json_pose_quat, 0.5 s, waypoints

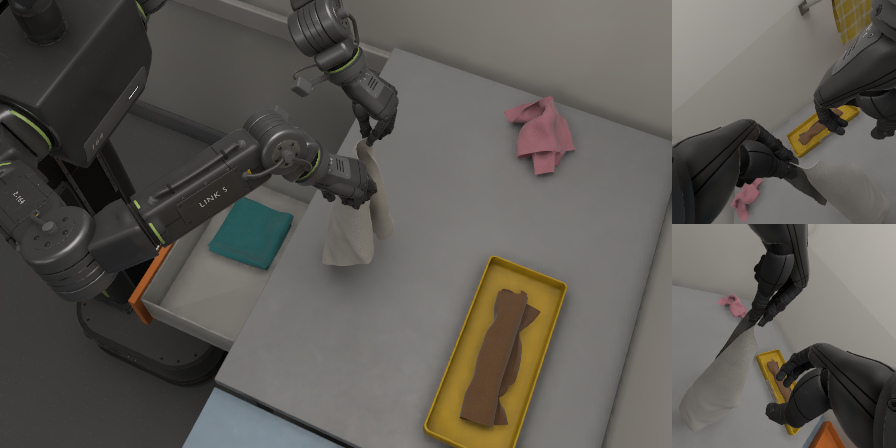R 584 -26 1224, 0 0 -100, 86 50 0, 28, tips 12 19 104, 20 59 105, 5 60 105, -9 34 56, -18 33 50. L 583 74 1251, 0 -9 -100, -100 -1 0, 0, tips 13 -34 106, 21 -42 106, 5 -42 107, -9 -36 47, -18 -35 43. Base. Camera 806 -534 2172, -20 42 -88, 91 41 -1
{"right": {"position": [0.584, -0.026, 1.224], "rotation": [0.001, -0.499, -0.867, 0.002], "gripper": 0.028, "thumb": [0.012, 0.019, 0.104], "index": [0.020, 0.059, 0.105], "middle": [0.005, 0.060, 0.105], "ring": [-0.009, 0.034, 0.056], "little": [-0.018, 0.033, 0.050]}, "left": {"position": [0.583, 0.074, 1.251], "rotation": [0.032, 0.709, -0.704, 0.030], "gripper": 0.000, "thumb": [0.013, -0.034, 0.106], "index": [0.021, -0.042, 0.106], "middle": [0.005, -0.042, 0.107], "ring": [-0.009, -0.036, 0.047], "little": [-0.018, -0.035, 0.043]}, "base": [0.000, 0.000, 0.000]}

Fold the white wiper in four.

{"right": {"position": [0.588, -0.076, 1.224], "rotation": [0.103, -0.540, -0.832, -0.069], "middle": [0.005, 0.060, 0.106], "ring": [-0.009, 0.034, 0.055], "little": [-0.017, 0.033, 0.050]}, "left": {"thumb": [0.014, -0.050, 0.101], "index": [0.018, -0.035, 0.103], "middle": [0.004, -0.033, 0.103]}}
